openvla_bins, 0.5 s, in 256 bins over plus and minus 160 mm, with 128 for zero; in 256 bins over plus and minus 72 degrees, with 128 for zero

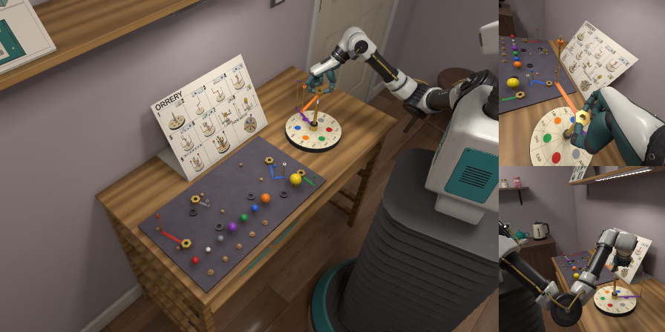R 253 -262 1454, -1 86 52, -100 -3 2, 13, tips 19 27 107, 17 64 109, 6 45 63, -10 43 56, -22 42 51. Base. Camera 1902, 0 -67 -75

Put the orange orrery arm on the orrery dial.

128 143 144 128 125 124 0 127 129 127 128 128 128 128 128 128 128 128 128 128 128 128 128 128 128
